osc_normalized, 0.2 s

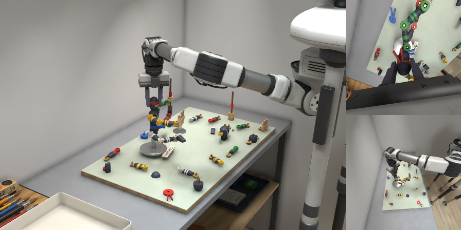R 783 154 231, 0 1 -100, -64 -77 0, 35. Base. Camera -317 1373 866, 59 -71 -38, -77 -64 1

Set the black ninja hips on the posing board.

[-0.083, 0.046, -0.001, 0.013, 0.003, 0.310, 0.55, 0.000, 0.000, 0.000]
